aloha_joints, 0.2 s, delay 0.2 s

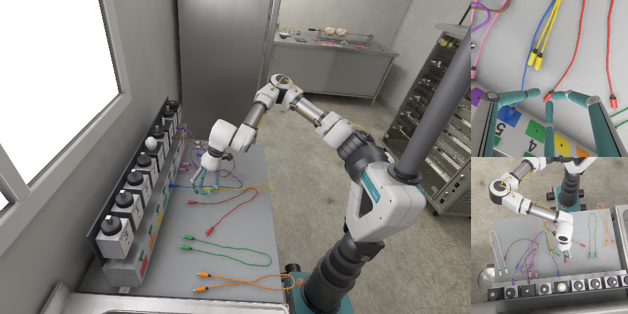R joints 118 44 -113 117 86 -71 -23, 625 -152 68, 26 3 -97, -10 99 0, 19, tips 0 -26 199, 9 5 199, -9 5 200. Torso joints 274. Base. Camera 533 520 781, -4 -79 -61, -100 -2 9
[2.057, 0.770, -1.967, 2.050, 1.509, -1.233, -0.398, 0.11, 0.000, -0.026, 0.199, 0.009, 0.005, 0.199, -0.009, 0.005, 0.200, 0.274, 0.000, 0.000, 0.000]

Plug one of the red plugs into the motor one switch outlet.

[2.035, 0.756, -2.009, 2.111, 1.314, -1.152, -0.245, 0.11, 0.000, -0.026, 0.199, 0.009, 0.005, 0.200, -0.009, 0.005, 0.200, 0.273, 0.000, 0.000, 0.000]
